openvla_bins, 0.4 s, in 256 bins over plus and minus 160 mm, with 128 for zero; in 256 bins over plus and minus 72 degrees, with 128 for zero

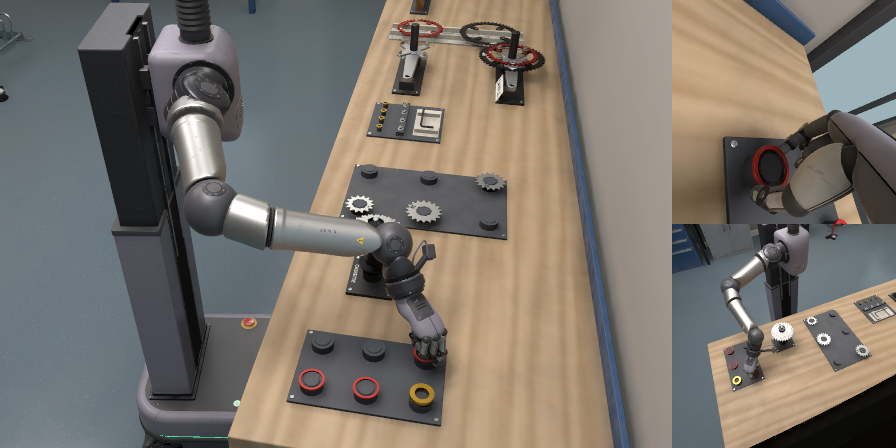R 153 216 1169, 0 79 61, 55 51 -66, 24, tips 12 13 104, 12 64 105, 5 37 58, -8 34 52. Base. Camera 916, 0 -79 -62

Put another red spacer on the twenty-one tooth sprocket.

110 59 136 128 127 127 29 128 128 128 128 128 128 128 128 128 128 128 128 128 128 128
